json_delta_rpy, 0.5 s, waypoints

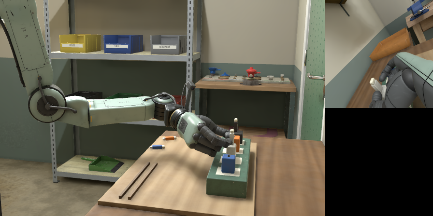R 666 46 907, 94 -8 -34, -9 -100 -1, 16, tips 23 32 128, 23 80 131, 8 53 86, -14 49 78. Base. Camera 641 -974 1201, -16 97 -20, 99 16 1

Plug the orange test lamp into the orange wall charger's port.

{"arm": {"position": {"x": -34.0, "y": 12.1, "z": 17.4}, "rotation": {"roll": -1.9, "pitch": 6.5, "yaw": 1.8}, "thumb": {"thumb_x": 0.0, "thumb_y": 0.2, "thumb_z": 0.0}, "index": {"index_x": 0.0, "index_y": 0.1, "index_z": -0.1}, "middle": {"middle_x": 0.0, "middle_y": -0.7, "middle_z": 2.7}, "ring": {"ring_x": 0.0, "ring_y": -0.5, "ring_z": 1.1}}, "base": {"forward": -0.1, "left": 0.0, "turn_left": 0.0}}
